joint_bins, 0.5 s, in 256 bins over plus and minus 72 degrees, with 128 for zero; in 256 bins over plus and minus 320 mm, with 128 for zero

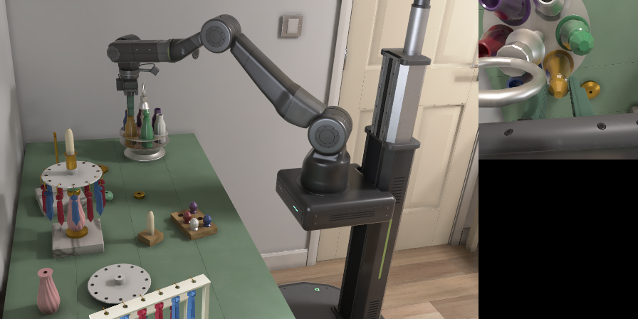R joints 36 63 35 0 82 -34, 599 -466 187, 0 0 -100, 3 100 0, 27. Torso joints 449. Base. Camera 785 1353 867, -28 -86 -43, -96 29 6

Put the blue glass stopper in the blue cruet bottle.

128 127 128 128 128 128 86 128 128 128 128
